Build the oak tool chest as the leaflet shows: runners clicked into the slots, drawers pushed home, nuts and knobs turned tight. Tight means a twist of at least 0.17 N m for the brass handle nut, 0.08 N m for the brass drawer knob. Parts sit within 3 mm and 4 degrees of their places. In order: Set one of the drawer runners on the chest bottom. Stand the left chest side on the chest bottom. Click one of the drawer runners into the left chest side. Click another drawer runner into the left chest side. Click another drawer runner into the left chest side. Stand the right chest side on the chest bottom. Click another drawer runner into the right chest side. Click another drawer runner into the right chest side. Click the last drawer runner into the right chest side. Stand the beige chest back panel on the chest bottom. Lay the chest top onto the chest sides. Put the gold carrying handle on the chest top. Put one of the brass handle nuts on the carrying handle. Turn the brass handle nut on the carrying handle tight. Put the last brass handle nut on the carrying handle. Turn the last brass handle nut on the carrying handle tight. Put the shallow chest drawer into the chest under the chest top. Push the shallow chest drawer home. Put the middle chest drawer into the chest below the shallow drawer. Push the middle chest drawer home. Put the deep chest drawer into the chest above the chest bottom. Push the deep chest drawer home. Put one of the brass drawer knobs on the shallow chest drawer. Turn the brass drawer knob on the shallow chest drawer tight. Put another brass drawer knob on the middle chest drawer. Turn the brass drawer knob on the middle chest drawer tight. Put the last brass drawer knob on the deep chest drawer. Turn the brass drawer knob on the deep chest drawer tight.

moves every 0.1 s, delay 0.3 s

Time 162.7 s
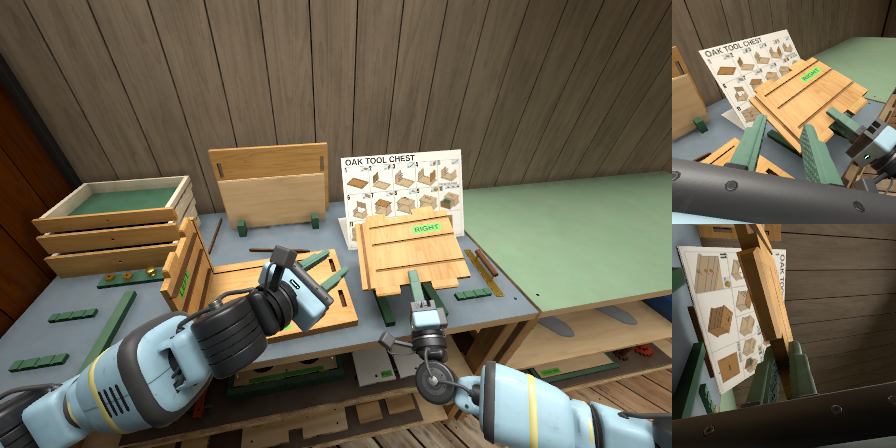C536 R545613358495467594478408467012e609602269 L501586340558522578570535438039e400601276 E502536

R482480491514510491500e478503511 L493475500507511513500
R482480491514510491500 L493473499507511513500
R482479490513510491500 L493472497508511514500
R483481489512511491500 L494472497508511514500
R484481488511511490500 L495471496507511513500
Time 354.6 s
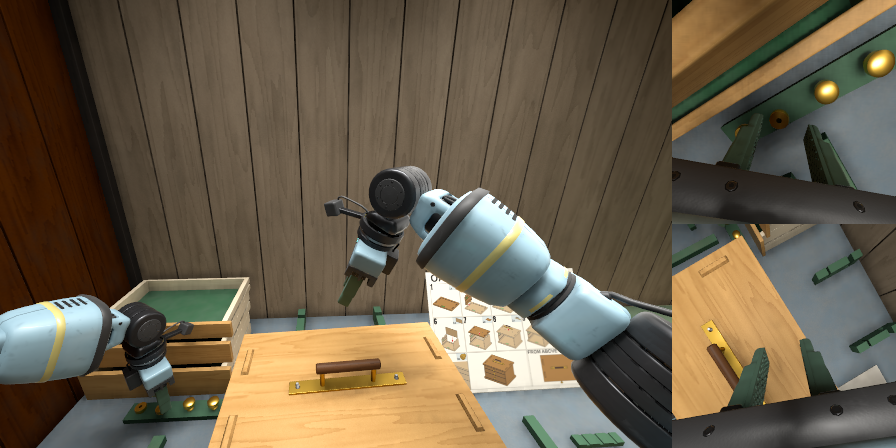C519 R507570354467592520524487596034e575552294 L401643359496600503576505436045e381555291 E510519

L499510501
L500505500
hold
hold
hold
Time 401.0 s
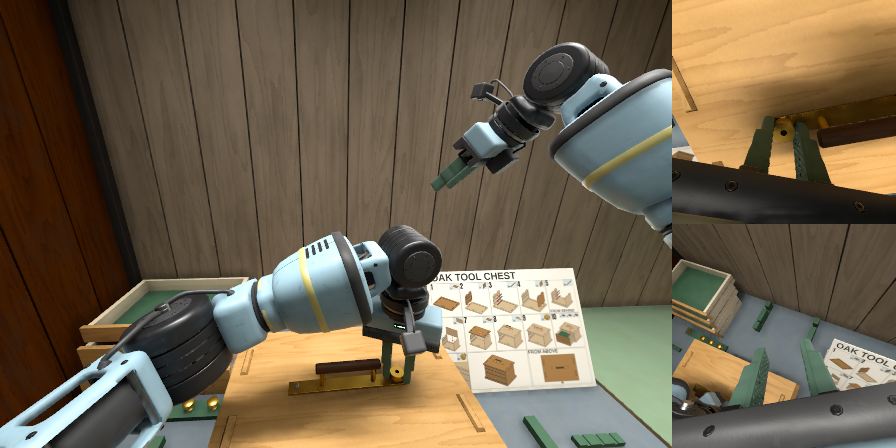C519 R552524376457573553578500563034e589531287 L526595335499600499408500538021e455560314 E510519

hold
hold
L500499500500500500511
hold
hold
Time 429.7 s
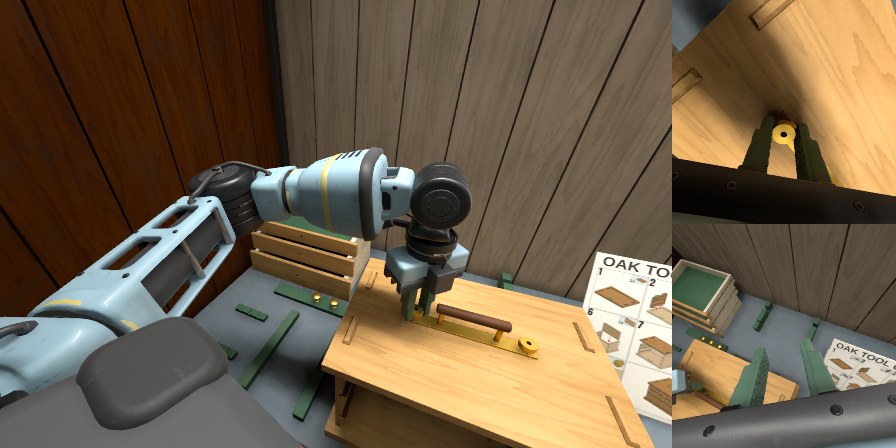C531 R615519338486573567598500520034e607527242 L535590328500600499596500529023e460545344 E537531

L499500500500539500500
L500500500500539500500
L500500500500539500500
L500500500500539499500
L500500500500539499500
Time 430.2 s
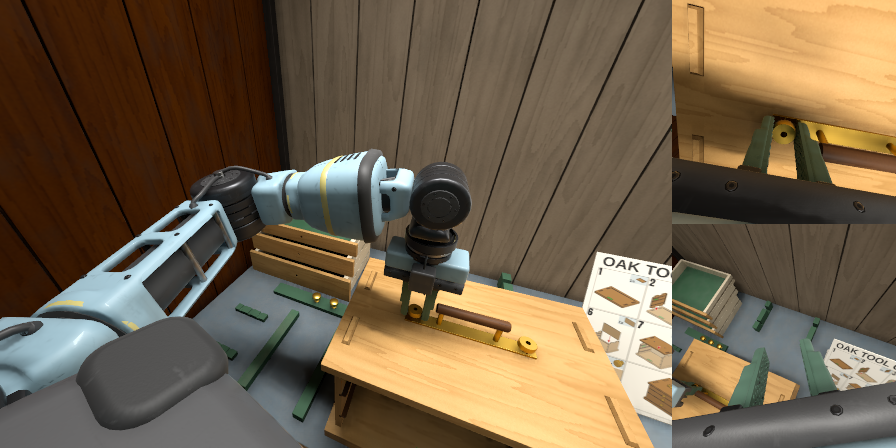C531 R615519338486573567598500520034e607527242 L535590328500600500590500457023e461547344 E537531

L499500500501540499500
L499500500501540500500
L499499500500539500500
L500500500500537500500
L500500501500528500500
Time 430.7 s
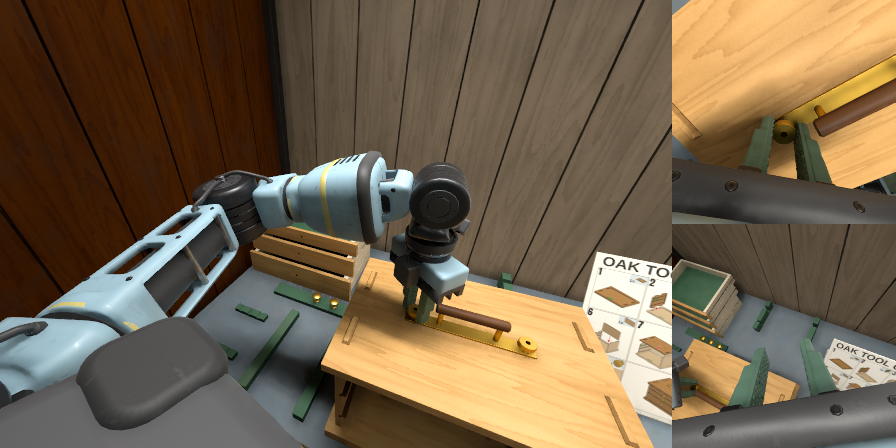C531 R615519338486573567598500520034e607527242 L535590328501600500537499407023e460549344 E537531

L500500501500519500500
L500500501501514499500
L500500501500513499500
L500500501500513500500
L500500501501513500500
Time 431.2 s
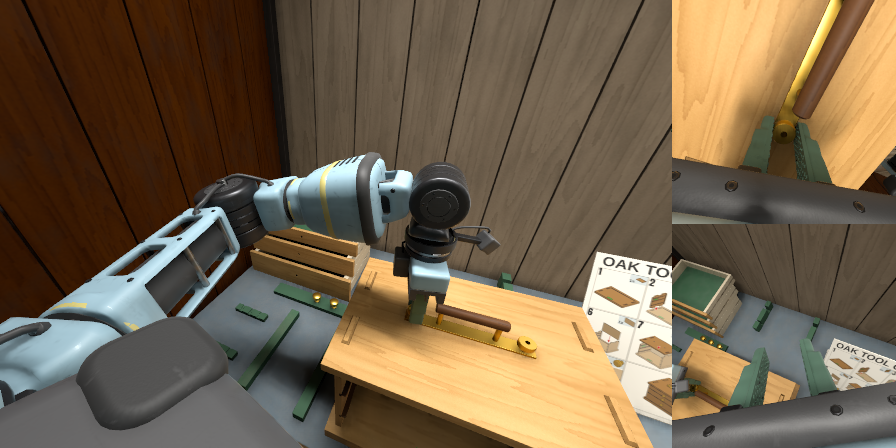C531 R615519338486573567598500520034e607527242 L535590328500600499480499402023e461550344 E537531

L500500500501512500500
L500500501500514500500
L500500500500524500500
L500500500501534499500
L500499500500538499500
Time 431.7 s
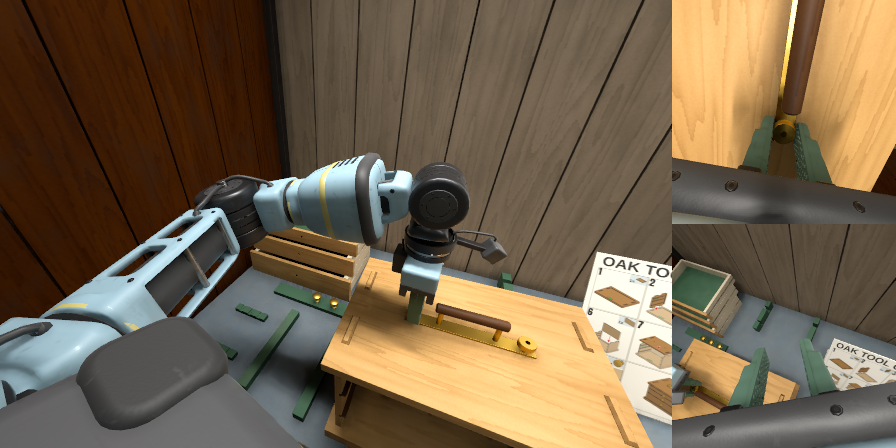C531 R615519338486573567598500520034e607527242 L535590328501600499456499410023e461551344 E537531

L500499501500539500500
L500499501501539499500
L500499501501539499500
L500500501501539500500
L500500500500539500500
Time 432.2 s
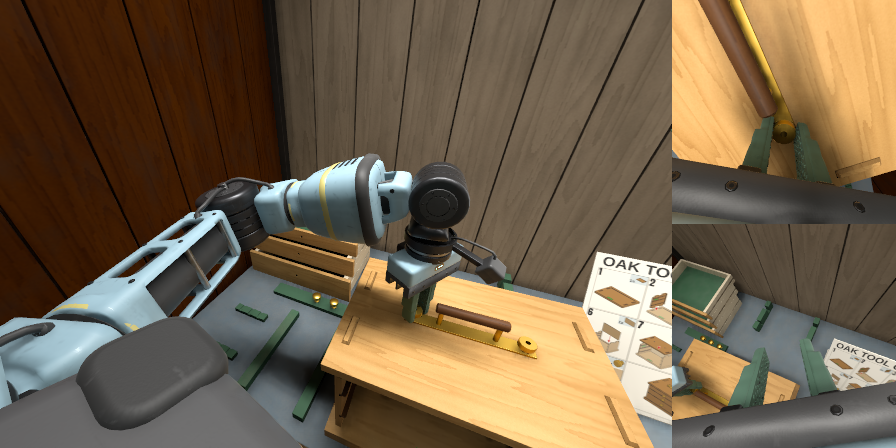C531 R615520338486573567598500520034e607527242 L535590328500600498413499451023e461552344 E537531

L500500500500539500500
L500499501500539499500
L500499501501539499500
L500499501501539499500
L500499500500539500500
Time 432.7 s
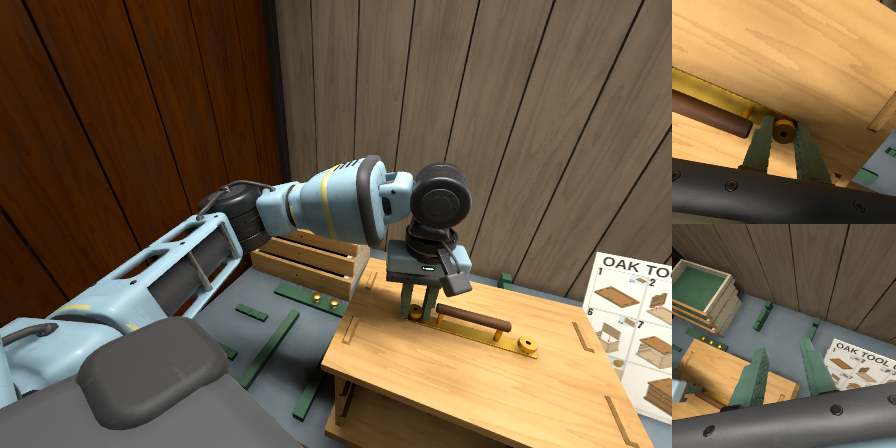C531 R615519338486573567598500520034e607527242 L535590328499600498402500522023e462553344 E537531

L500499500500534500500
L500499500500523499500
L500499500500516499500
L500499500500513500500
L500499500500513500500
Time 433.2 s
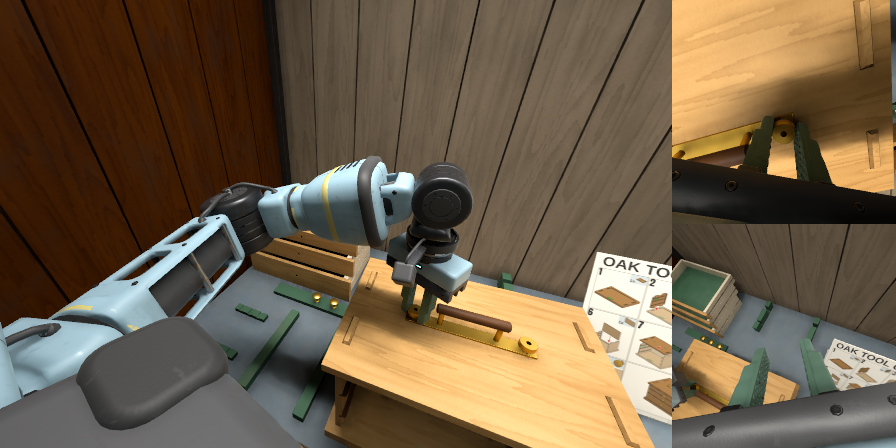C531 R615519338486573567598500520034e607527242 L535590328499600498440501580023e462554344 E537531

L500499500500513500500
L500499500500513500500
L500499500500513500500
L500499500500510500500
hold
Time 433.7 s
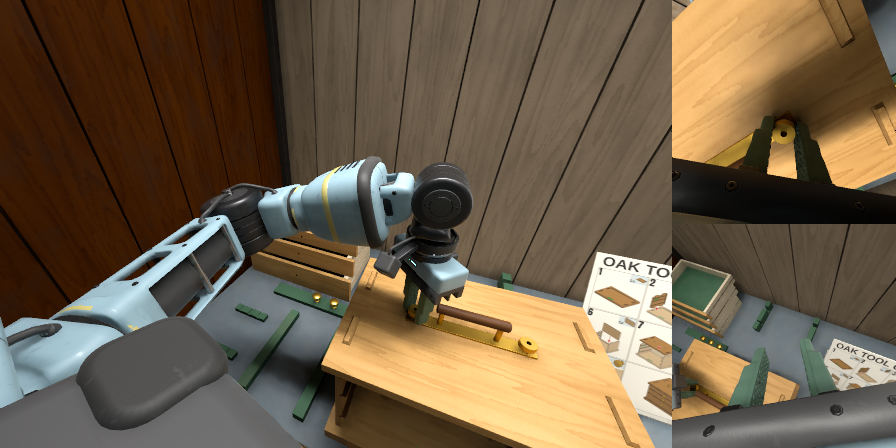C531 R615519338486573567598500520034e607527242 L535590328499600499464501593023e463555344 E537531

hold
L500499500500500500510
hold
hold
hold
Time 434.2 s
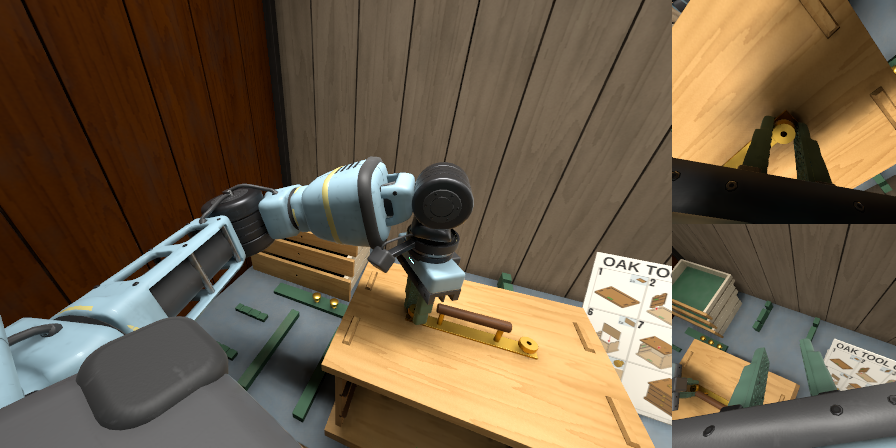C531 R615519338486573567598500520034e607527242 L535590328499600499478501597023e463555344 E537531

L500500500500496500500
L500494500501476499500e495476502
L500488500501455499500e493467502
L499490500500445500500e496481500
L500497500500442500500e499493499
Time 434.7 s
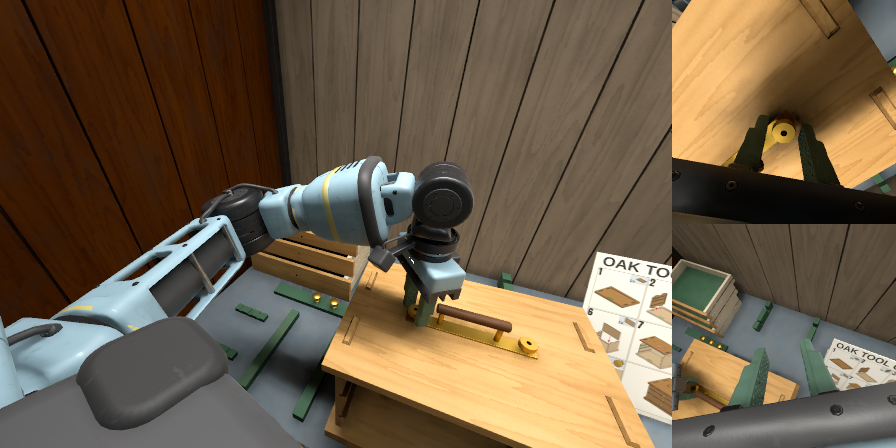C531 R615520338486573567598500520034e607527242 L535590328499600499476501597033e463555344 E537531

L500500501500442500500
L500501500499443500500
L500500500499443500500e500497500
L500500500499443501500
L500499500500442501500
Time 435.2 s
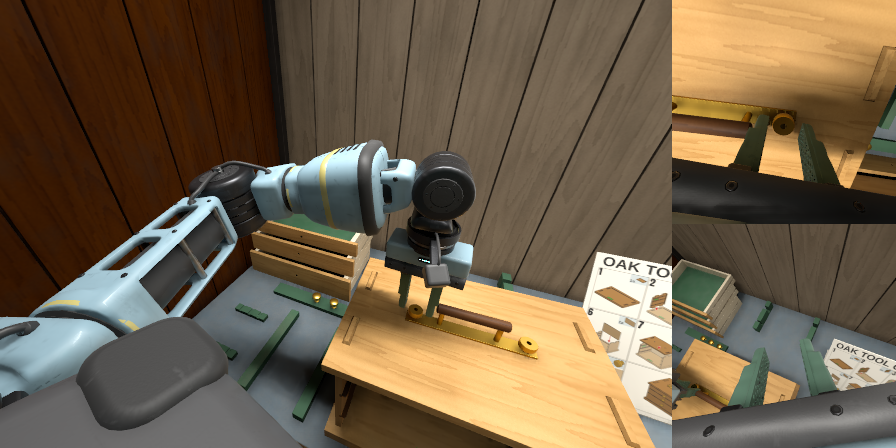C531 R615519338486573567598500520034e607527242 L535586328500600500406500534033e461545344 E537531

L500500500500442501500e499495500
L500500500500442500500
L499500500499442500500
L499499500499443500500e499495499
L500500500499443501500
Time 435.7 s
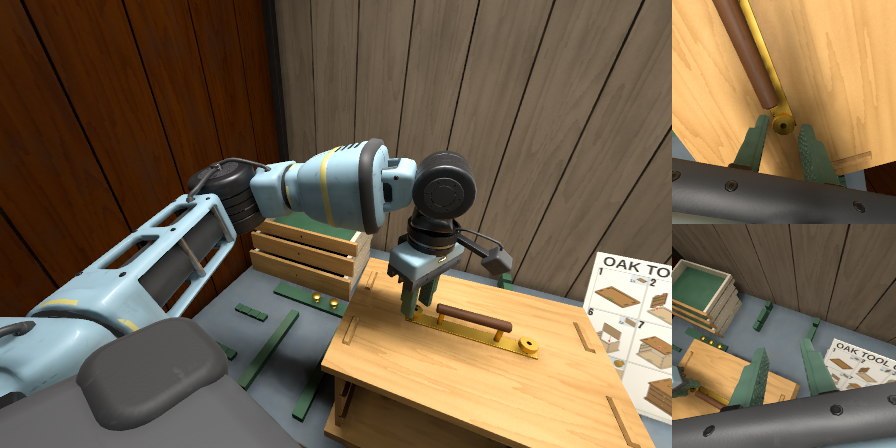C531 R615519338486573567598500520034e607527242 L535586328500600500426500433033e461543343 E537531

L500500500500443501500
L500502500500443501500e499496500
L500500500500443500500
L500499500499442500500
L500500500499442500500e499494499
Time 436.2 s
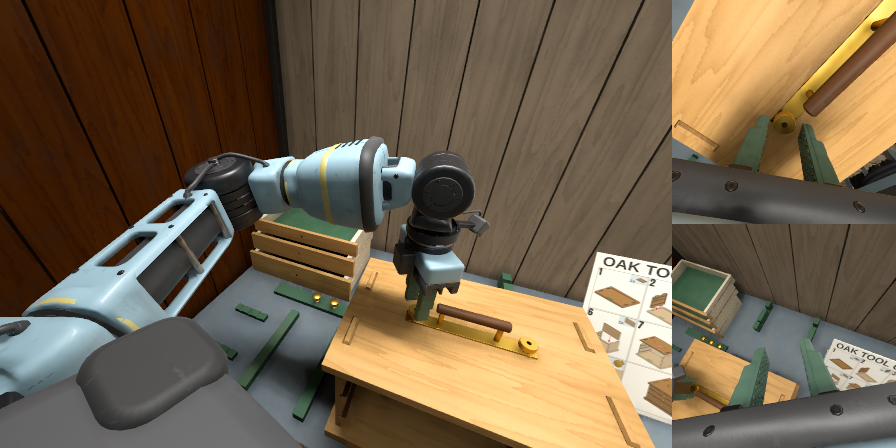C531 R615519338486573567598500520034e607527242 L535587328500600499525499403033e460542344 E537531

L500500500500443501500
L500500500500443501500
L500501500500443500500
L500506500500442500500e498496500
L500511500499446500500e498498500
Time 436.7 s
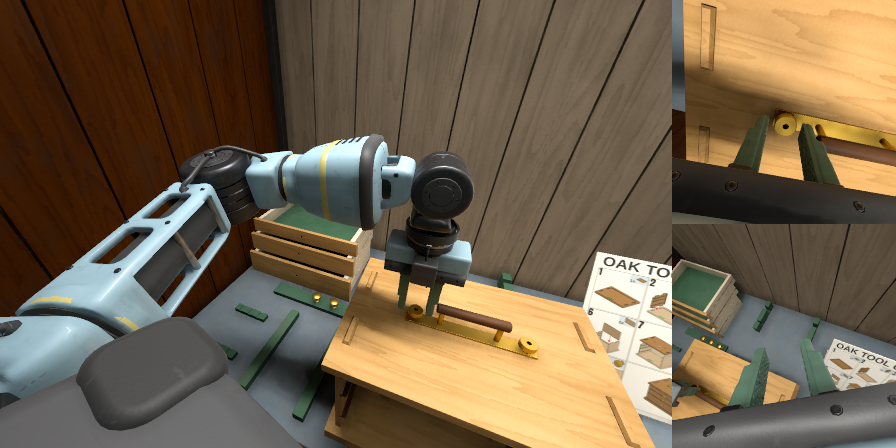C531 R615519338487573567598500520034e607527242 L535586328500600499597500476033e460539343 E537531

L500510500499467500500
L500503500500489500500
hold
hold
L500500500500500500467
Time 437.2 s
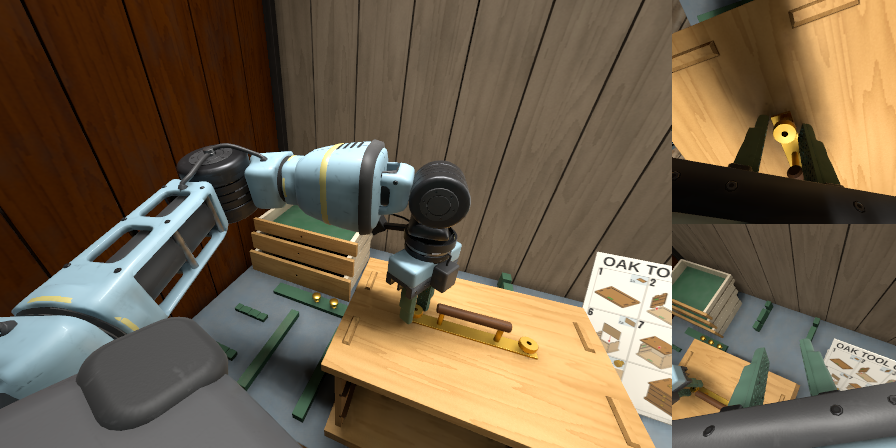C531 R615519338486573567598500520034e607527242 L535590328501600499577500564033e459538343 E537531

hold
hold
hold
L500500499500503500500
L500500499500516500500
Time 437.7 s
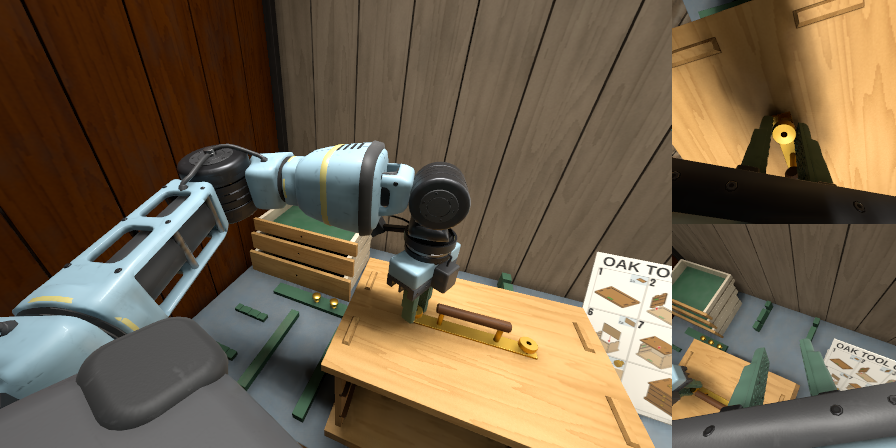C531 R615519338486573567598500520034e607527242 L535590328501600499576500565023e459538343 E537531

L499500499500531500500
L499500500500538500500
L499500500500540500500
L500500500500539499500
L500500500500539499500
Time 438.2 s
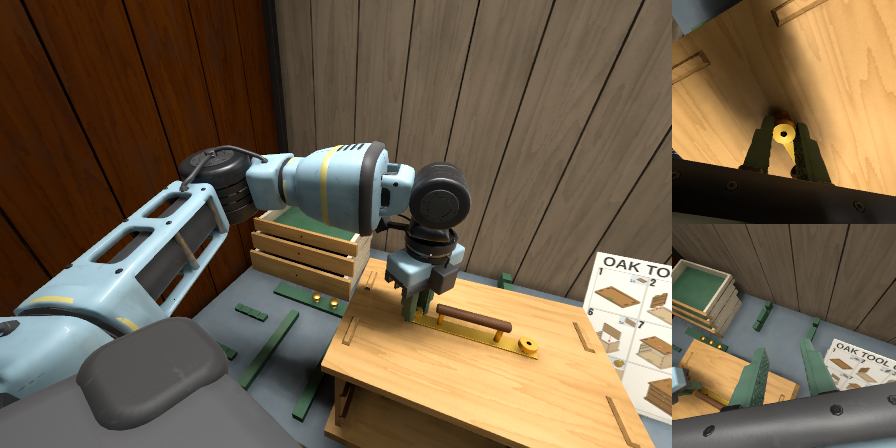C531 R615519338486573567598500520034e607527242 L535590328501600499589500546022e459539343 E537531

L500500500501539499500
L500500500501539499500
L500500500500539500500
L500500500500539500500
L499500500500539500500
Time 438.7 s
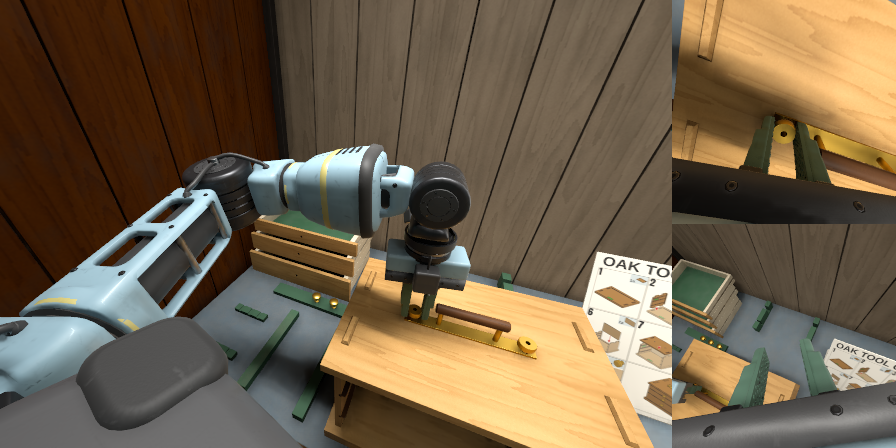C531 R615519338486573567598500520034e607527242 L535590328500600499596500473021e459542344 E537531

L499500500500539500500
L500500500500539499500
L500500500500540499500
L500500500501539499500
L500500500501539500500
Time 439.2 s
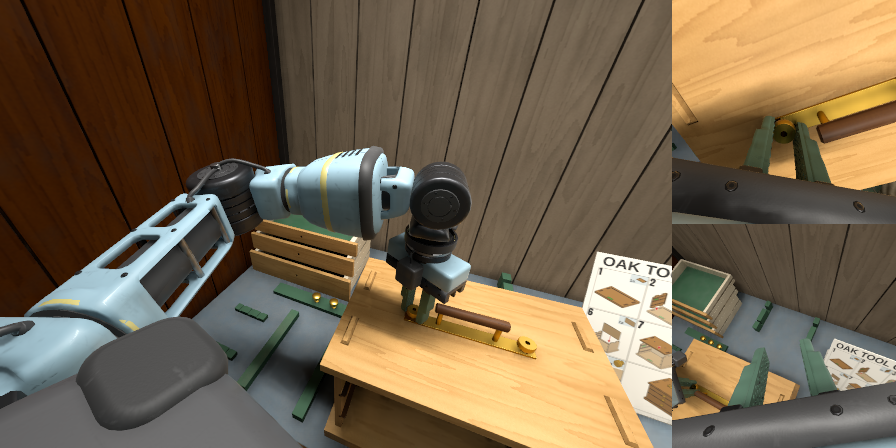C531 R615519338486573567598500520034e607527242 L535590328500600499553499415021e460544344 E537531

L500499500500539500500
L500499500500539500500
L499499501500540499500
L500499501500540499500
L500499501501539499500
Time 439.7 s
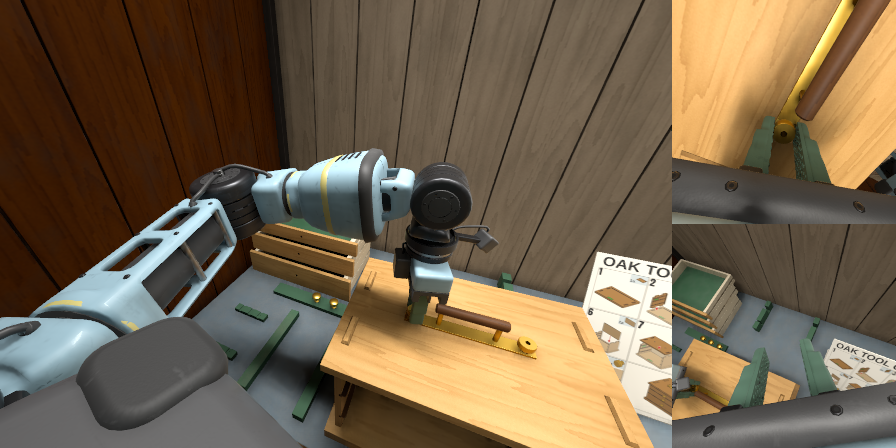C531 R615519338486573567598500520034e607527242 L535590328500600499482499402021e460546344 E537531

L500499501501539499500
L500499501500539499500
L500499501501539500500
L500499500501539499500
L500499500500539499500
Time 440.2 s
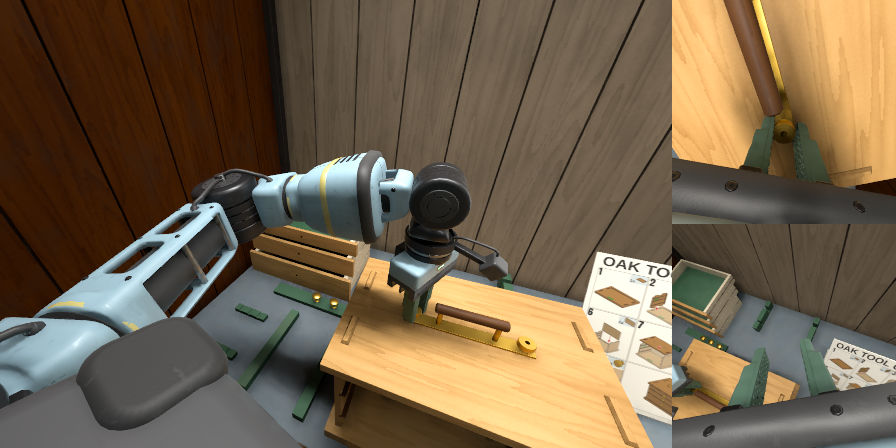C531 R615519338486573567598500520034e607527242 L535590328500600499420499440021e461548344 E537531

L500499500500539500500
L500499500500540500500
L500499500500539499500
L500499501501539499500
L500499501501539499500
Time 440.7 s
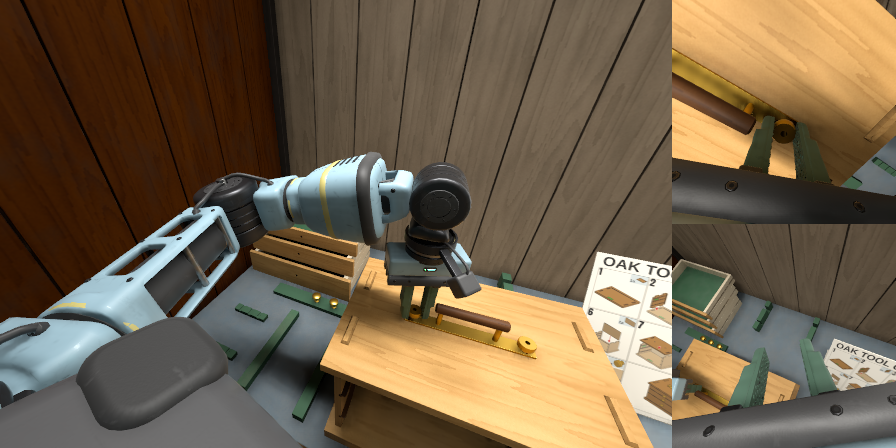C531 R615519338486573567598500520034e607527242 L535590328499600499400500509021e461550344 E537531

L500499500500539499500
L500499500500540500500
L500499500500540500500
L500499500500537499500
L500499500500524499500
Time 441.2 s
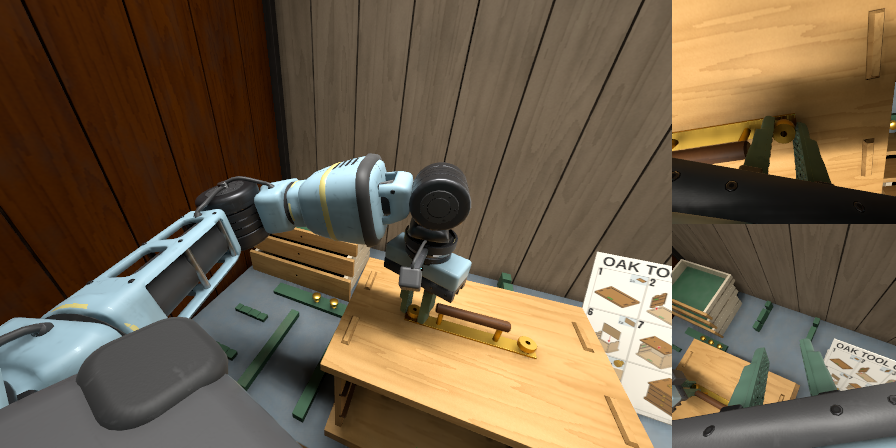C531 R615519338486573567598500520034e607527242 L535590328500600499432500574021e461552344 E537531

L500499500500509500500
hold
hold
L500499500500500500511
hold
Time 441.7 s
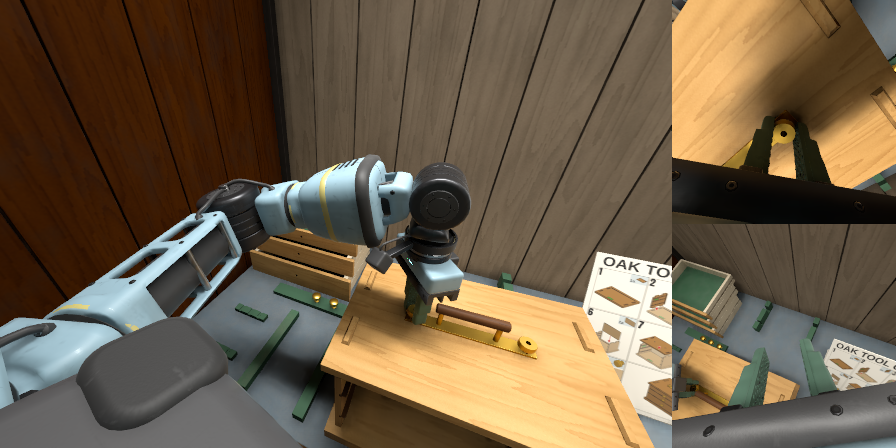C531 R615519338486573567598500520034e607527242 L535590328500600499478501598021e461553344 E537531

hold
hold
L500499500500497500500
L500494500500478500500e498485501
L499489500500456500500e497478500
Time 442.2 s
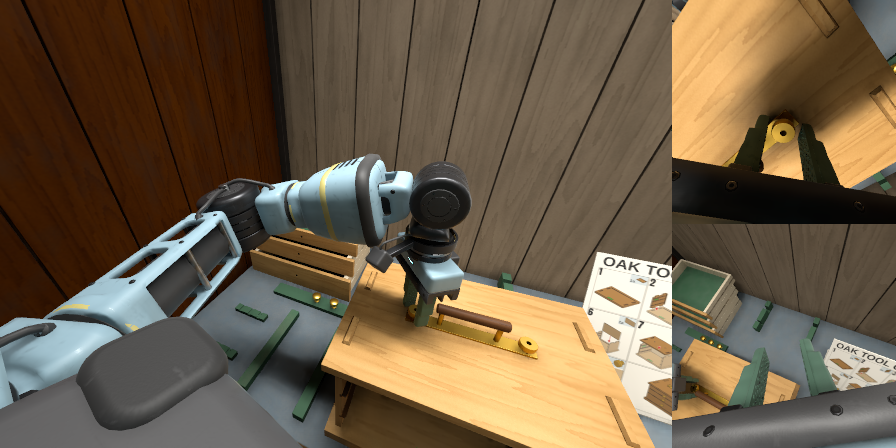C531 R615519338486573567598500520034e607527242 L535590328500600499478501598032e462552344 E537531

L499490500500445500500e498486500
L500496500499443500500e500494500
L500501501499443501500e500498500
L500499501500443501500
L500499500500442501500
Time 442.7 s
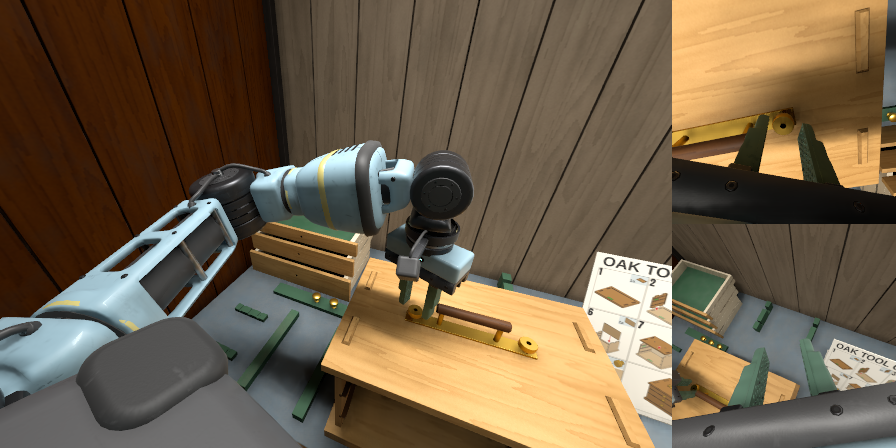C531 R615519338486573567598500520034e607526242 L535586328501600500423501564032e461546344 E537531

L500501499499442501500e499497500
L500500500499442500500
L500499501500443500500
L500500500500442501500e499495500
L500500500500442501500
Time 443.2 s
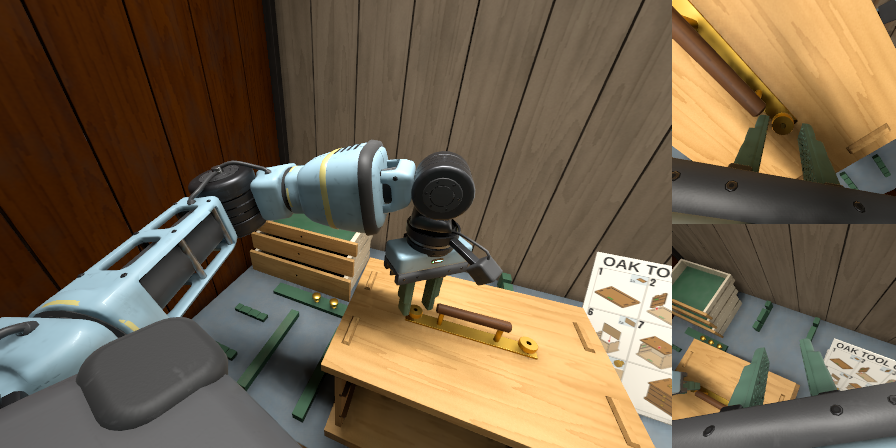C531 R615519338486573567598500520034e607527242 L535586328500600499407499462032e461545344 E537531

L500500500500443500500
L500500500499443500500
L500500500499442500500e498494500
L500500500499442501500
L500500500500443501500
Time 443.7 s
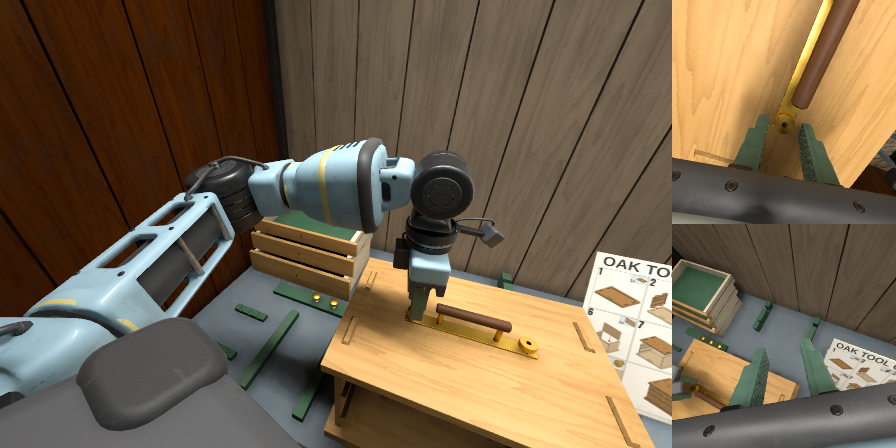C531 R615519338486573567598500520034e607527242 L534586328500600499490499400032e460543344 E537531

L500500500500443500500
L500500500500442500500e498494499
L500500501499443500500
L500499500499443500500
L499502500499442501500e501495499
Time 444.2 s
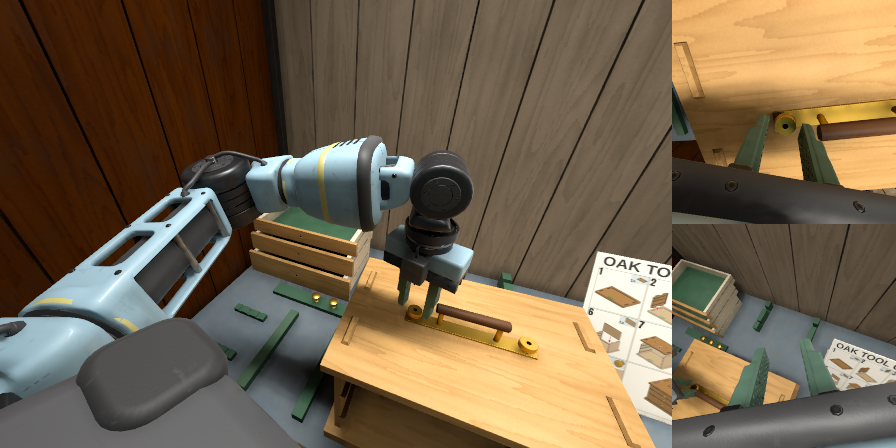C531 R615519338486573567598500520034e607526242 L534586328500600499584499445032e459541343 E537531

L500506500500442501500
L501511500500445500500
L500510499500464500500
hold
L500500500500498500500
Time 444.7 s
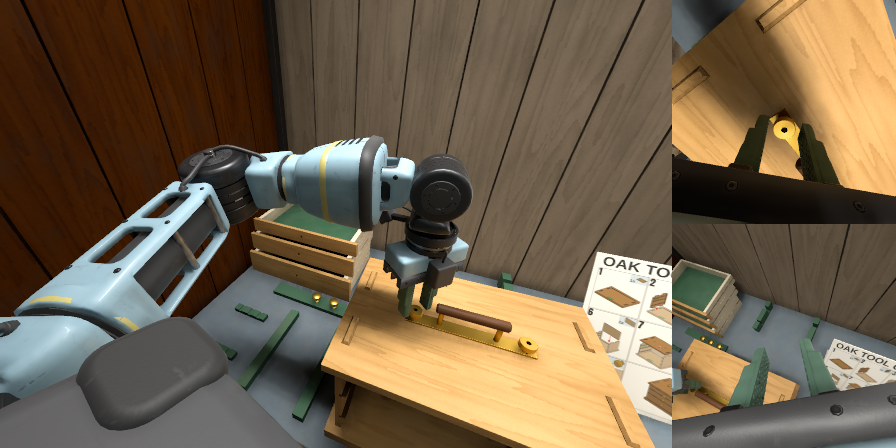C531 R615519338486573567598500520034e607527242 L535588328500600500588500548032e459538343 E537531

hold
L500500500500500500467
hold
hold
L500500500
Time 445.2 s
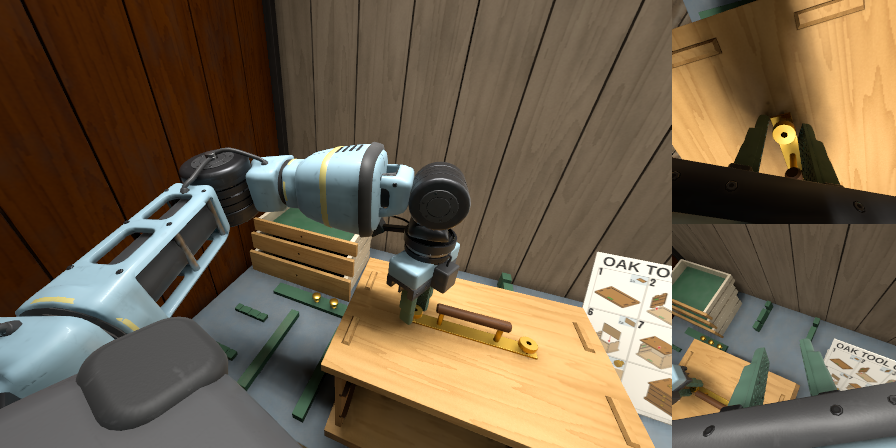C531 R615519338486573567598500520034e607527242 L534590328500600500575500566032e459539343 E537531

L500500500500502500500
L500500500500515500500
L500500500500531500500
L500500500500538500500
L499500500500539499500
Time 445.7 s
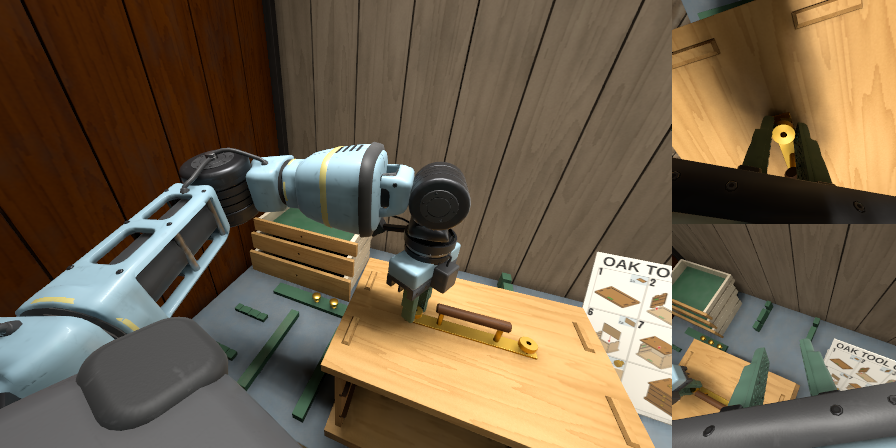C531 R615519338486573567598500520034e607527242 L535590328500600500578500563023e459539343 E537531

L499500500500539499500
L500500500500539500500
L500500499500539500500
L500500499500540500500
L499499499500540500500
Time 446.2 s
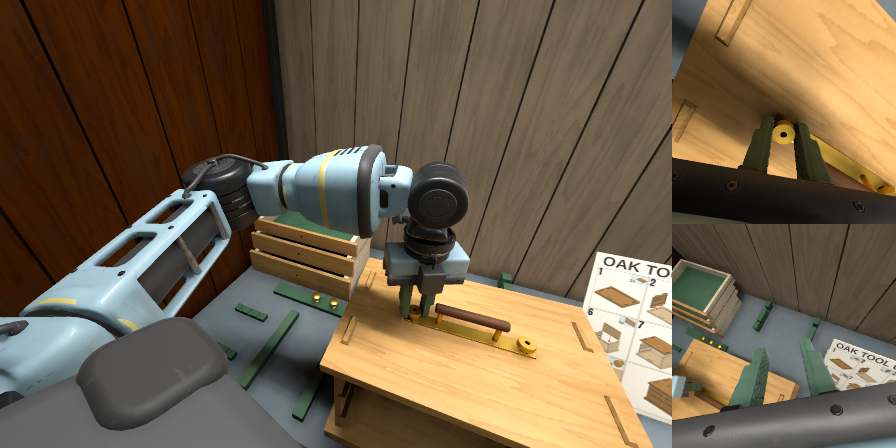C531 R615519338486573567598500520034e607527242 L534590329500600499600500497023e459542344 E537531

L499500500501539499500
L499500500501539499500
L499500500500539500500
L499500500500539500500
L499500501500539500500
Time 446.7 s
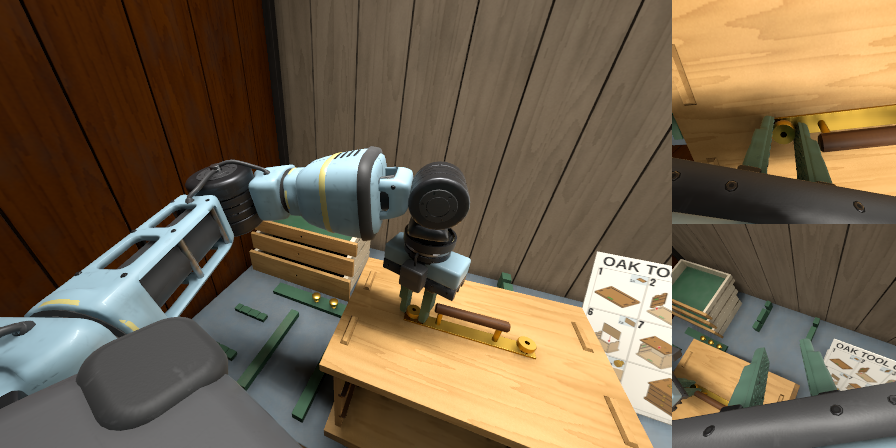C531 R615519338486573567598500520034e607527242 L535590328501600500572499430023e459544344 E537531

L499500501500539500500
L499500501501539500500
L500500501501539500500
L500500501501539500500
L500500502501539500500
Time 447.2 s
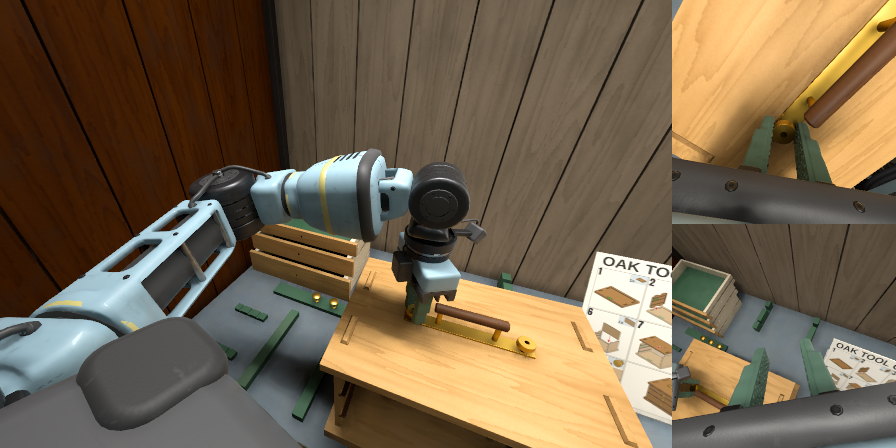C531 R615519338486573567598500520034e607527242 L535590328501600499506499400023e460547344 E537531

L500500502501539500500
L500500502500539499500
L500500501500539499500
L500500502501539500500
L500500502501539500500
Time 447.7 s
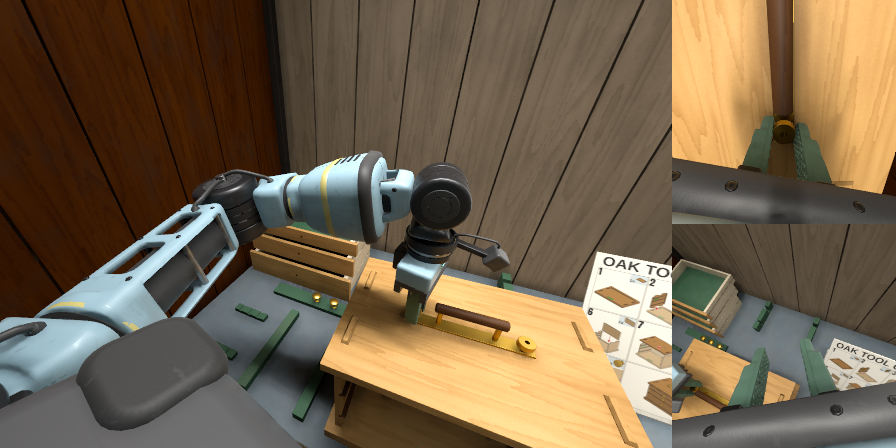C531 R615519338486573567598500520034e607527242 L535590328500600499437499422023e461549344 E537531

L500499501501539499500
L500499501501539499500
L500499501500539499500
L500499502500539499500
L500499501501539499500
